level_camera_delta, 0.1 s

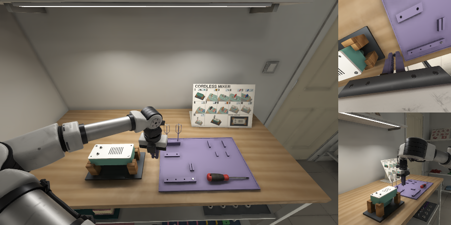R -64 509 353, 0 100 0, 99 0 -14, 7. Base. Camera 632, 0 60 80, 100 0 0

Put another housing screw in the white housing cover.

R465486516500466500493
